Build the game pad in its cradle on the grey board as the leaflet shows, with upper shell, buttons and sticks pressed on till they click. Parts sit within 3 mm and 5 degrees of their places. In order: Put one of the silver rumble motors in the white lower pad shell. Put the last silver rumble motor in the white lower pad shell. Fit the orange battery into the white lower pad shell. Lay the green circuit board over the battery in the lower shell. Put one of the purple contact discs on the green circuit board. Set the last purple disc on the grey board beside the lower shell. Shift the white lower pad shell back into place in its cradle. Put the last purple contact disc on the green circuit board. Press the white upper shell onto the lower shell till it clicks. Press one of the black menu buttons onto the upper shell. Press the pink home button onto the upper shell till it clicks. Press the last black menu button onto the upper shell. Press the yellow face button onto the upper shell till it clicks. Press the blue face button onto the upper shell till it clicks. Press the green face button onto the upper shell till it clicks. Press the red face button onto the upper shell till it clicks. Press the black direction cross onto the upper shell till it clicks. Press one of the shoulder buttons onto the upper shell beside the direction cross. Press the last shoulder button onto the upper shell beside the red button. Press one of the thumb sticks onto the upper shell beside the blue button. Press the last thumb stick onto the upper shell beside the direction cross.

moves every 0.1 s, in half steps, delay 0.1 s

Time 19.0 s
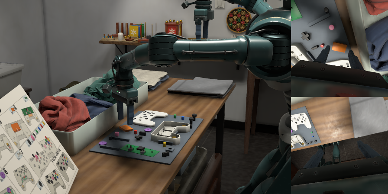C517 R560569676501600500537500593110e624532712 L480631597500600500445501583059e513554534

hold
hold
L500514500
L500530500
L500532500
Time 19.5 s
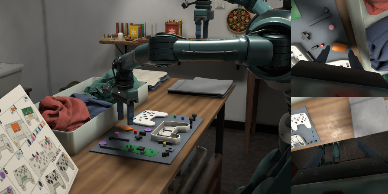C517 R560569676501600500537500593110e624532712 L480632597500600500445500583059e513554534

L500522500
L500512500
L500508500500500500460
L500504500500500500460
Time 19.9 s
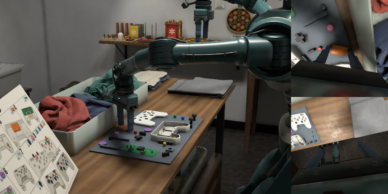C517 R560569676501600500537500593110e624532712 L480637597500600499445500584059e513557535

L500502500500500500460
L500500500500500500490
L500498500500500500490
L500490500500500500490
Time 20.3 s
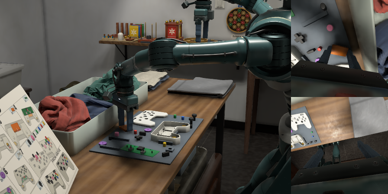C517 R560569676501600500537500593110e624532712 L480637597500600499445500583049e513558535

L502478498502502500500
L518470492502514500500e498474478
L540470486500528500500
L564474475498546500500
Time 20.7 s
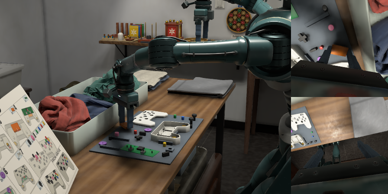C517 R560569676501600500537500593110e624532712 L482634597500600500448500586049e513555533

L582478469500560500500
L592482465500566498500
L592486465500568498500e508480450
L592492465498568500500e508482460
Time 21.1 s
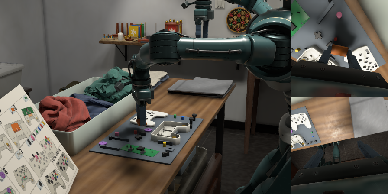C517 R560569676501600500537500593110e624532712 L497629591499600500485500599049e514550522

R500500500 L590500465498566500500e508488466
L570506473500550498500e506496474
L546510482500534498500
L524508492
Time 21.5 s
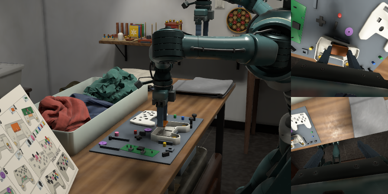C517 R560569676501600500537500593110e624532712 L515629585499600500529500596049e515548515

L508504498500506500500
hold
hold
L500520500
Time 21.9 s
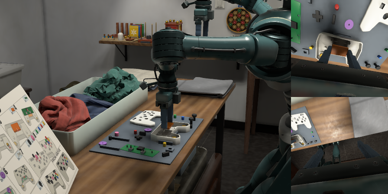C517 R560569676501600500537500593110e624532712 L518629584499600500537500593049e515548514

L500536500
L500536500
L500522500502500502510
L500510500502500502506
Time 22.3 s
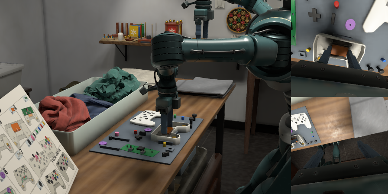C517 R560569676501600500537500593110e624532712 L517635584499600500537500593049e515551515

L500504500500500500500
hold
hold
L500492500
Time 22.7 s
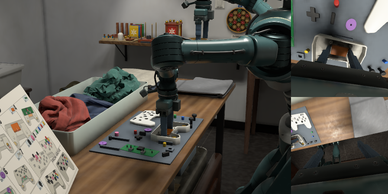C517 R560569676501600500537500593110e624532712 L517636584499600500537500593055e515552515

L500486500500500500485
L500488500
hold
hold
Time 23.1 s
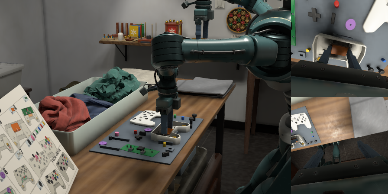C517 R560569676501600500537500593110e624532712 L518634584499600500537500593042e515551514

L500504500
L500522500
L500540500
L500536500
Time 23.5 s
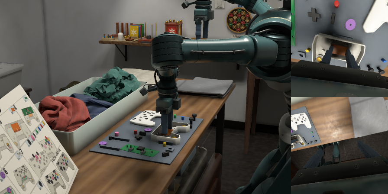C517 R560569676501600500537500593110e624532712 L517636584499600500537500593040e515551515

L500532498
L500516498
L500498498e502494492
L500494498e502492494
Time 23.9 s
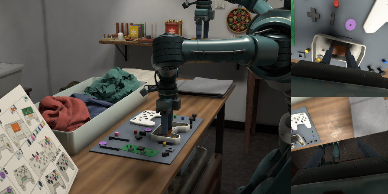C517 R560569676501600500537500593110e624532712 L517636584498600500537501593040e515552515

Le500494496
hold
hold
L494486490500516500500
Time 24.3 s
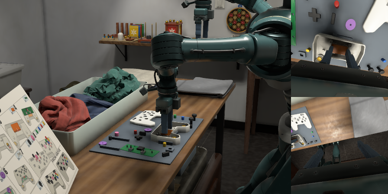C517 R560569676501600500537500593110e624531712 L517634584499600500537500593040e515550515

L484466478500536500489
L474462464500556500500
L468470454500572500500
L464482448500580500500e520486448
